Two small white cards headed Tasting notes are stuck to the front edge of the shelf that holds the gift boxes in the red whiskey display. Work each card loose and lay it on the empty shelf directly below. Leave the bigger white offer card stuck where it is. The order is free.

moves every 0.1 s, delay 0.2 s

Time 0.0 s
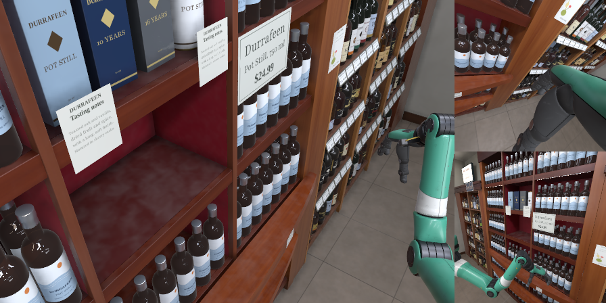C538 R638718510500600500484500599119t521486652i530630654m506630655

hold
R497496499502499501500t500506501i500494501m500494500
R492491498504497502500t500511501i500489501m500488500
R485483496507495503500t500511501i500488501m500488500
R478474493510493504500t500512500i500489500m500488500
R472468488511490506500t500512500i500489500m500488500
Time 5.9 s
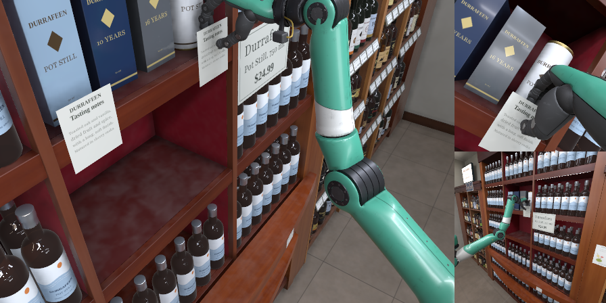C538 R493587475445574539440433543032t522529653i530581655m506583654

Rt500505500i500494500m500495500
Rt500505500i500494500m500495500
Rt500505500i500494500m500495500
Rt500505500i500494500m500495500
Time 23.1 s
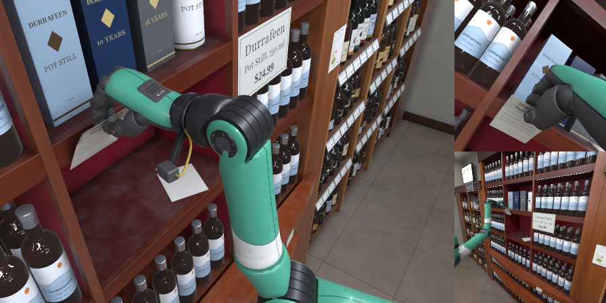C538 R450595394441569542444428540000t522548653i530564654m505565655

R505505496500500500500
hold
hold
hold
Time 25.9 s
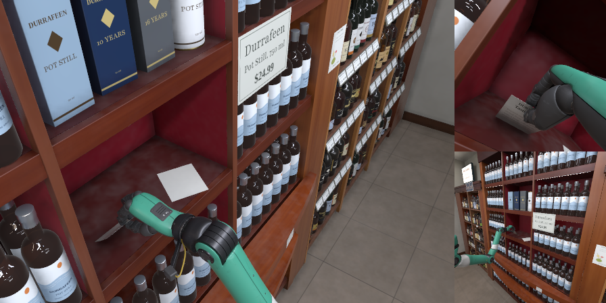C538 R439685420442570542444429541000t522548653i530564654m506564654

hold
hold
R504503496t501505498i500497499m500499499
R508507493499500499500t500501500i500499500m500499500
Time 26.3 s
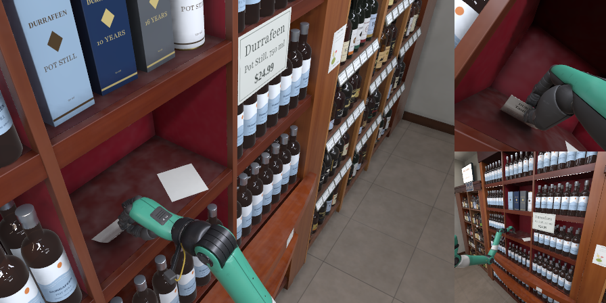C538 R438688420443571541443430542000t522548653i530564654m506564654

R509509492498500497500t500499500i500501500m500501500
R510508492498500497500t500498500i500502500m500502500
R510509492498500497500t500498500i500503500m500503500
R510509492t500497500i500504500m500503500
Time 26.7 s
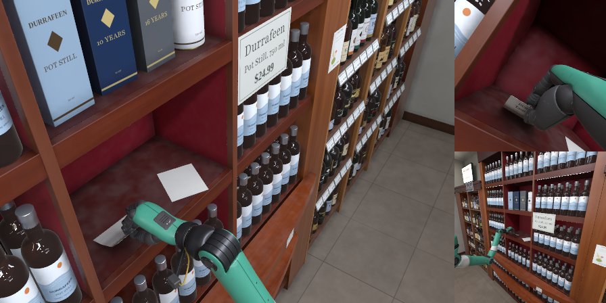C538 R441690418444573540441431543000t522547653i530565654m506565654

R509509492498500498500t500492500i500512500m500510500
R509510492498500497500t500487500i500520500m500515500
R508515493t500483500i499524499m500517500
R505519495t500482500i499528498m500518501
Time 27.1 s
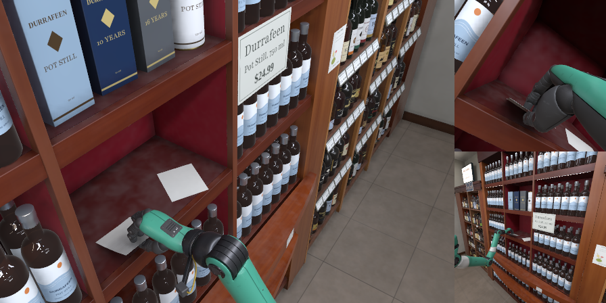C538 R446695414447576538439435545011t521541653i530573654m506572654

R500522499498500501500t500482500i498528497m500519501
R496521502496500502500t500482500i499528496m500519500
R495516503494500504500t500481500i499526496m500515500
R495510502493500506500t500484500i500520497m500519499
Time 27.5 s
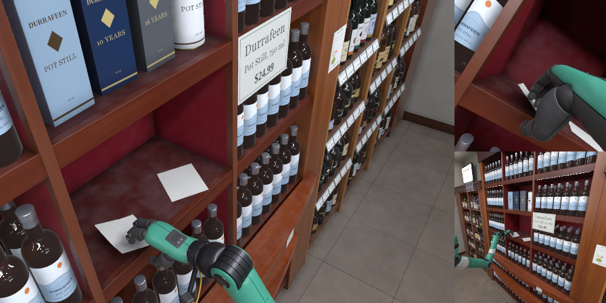C538 R448703412447576537439436546054t521523653i529602653m506592655

R497507501490500507500t500491500i501500503m500517499
R498505500489500508500i501489505m500514499
R499502500491500507500i501486505
R499501500494500504500m500502500
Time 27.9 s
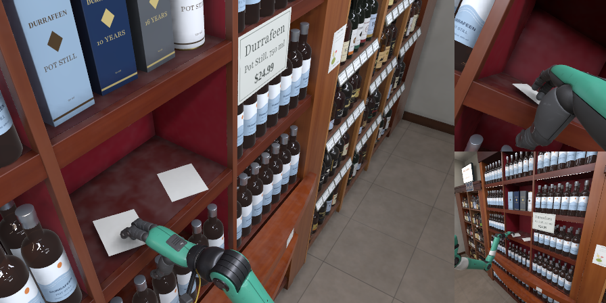C538 R445708413441576528444437553098t521503654i529628650m506615654

R499501500497500502500m500499500
Rm500497500
Rm500496501
Rm499496501
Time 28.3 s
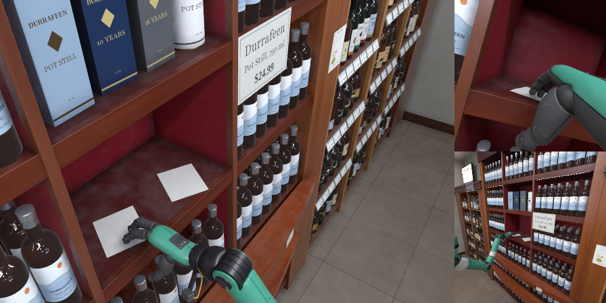C538 R445709412436574521448438559095t521502654i530614655m506621654

Rm499496501
Rm500496500
hold
R500499500m500497500
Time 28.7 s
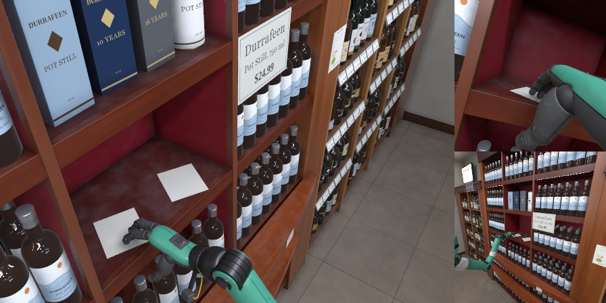C538 R445709412436574521448438559092t521502654i530614655m505616655

R500496499m500497500
R501493499
R501492500
R500492501m500501500
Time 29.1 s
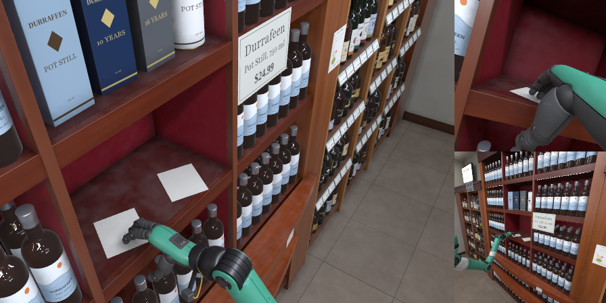C538 R445708412436574521448438559091t521502654i530614655m505613655

hold
R500498500
hold
hold
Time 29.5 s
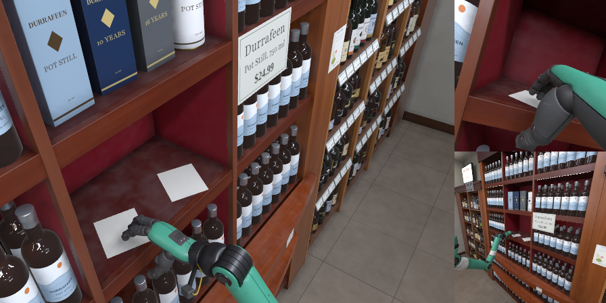C538 R445705412436574521448438559091t521502654i530614655m505613655

R500492500t500494500i500506500m500507500
R500484500t500488500i500512500m500512500
R501474499t500485498i500512500m500515500
R502466499501500500500
R508463495503500499500i500504499
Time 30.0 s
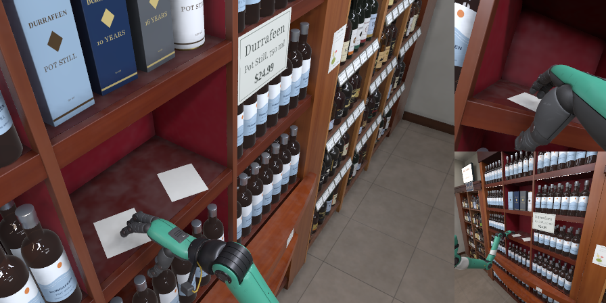C538 R445702412436574521448438559103t521497654i530620655m505620655

R515465491506500498500
R522467487510500497500
R525470485512501496500
R526473485512501496500
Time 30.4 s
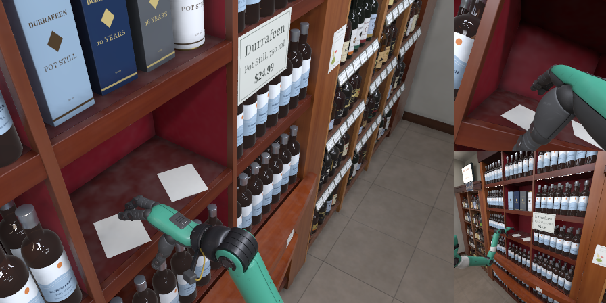C538 R448687410437574524447436556119t521487652i530629654m505630655

R524476486511501496500
R519482490508500496500
R512488493505500497500
R506494497
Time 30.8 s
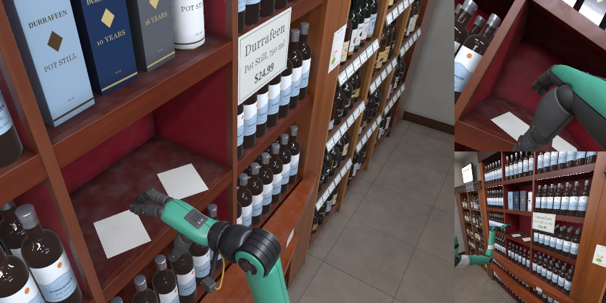C538 R460675404441571538445430545119t521486652i530629654m505630655

hold
hold
hold
hold
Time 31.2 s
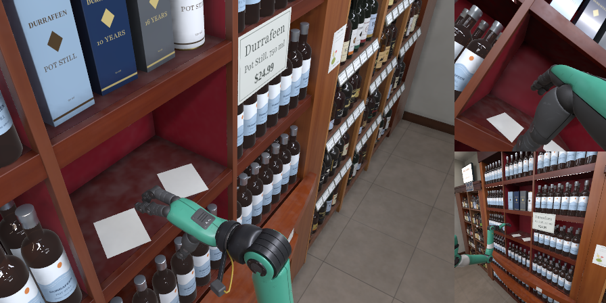C538 R463671403443571541443429542119t521486652i530629654m505630655

hold
hold
hold
hold
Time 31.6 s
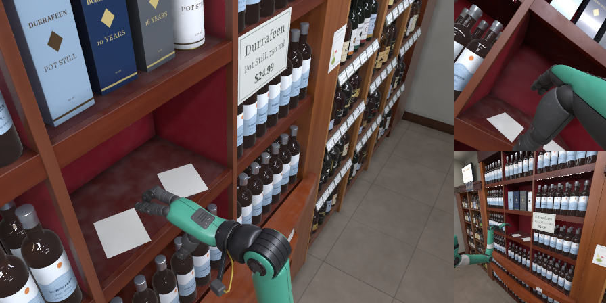C538 R463672403443571541443430542119t521486652i530629654m505630655

hold
hold
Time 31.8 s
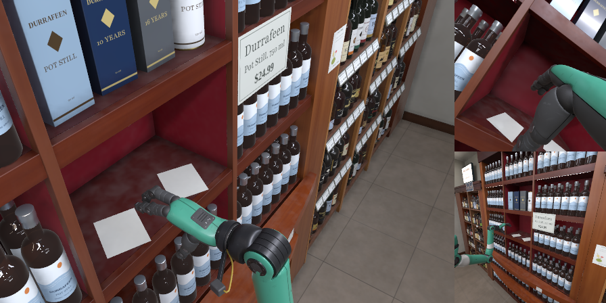C538 R463672403443571541443430542119t521486652i530629654m505630655

hold
hold
hold
hold
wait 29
done
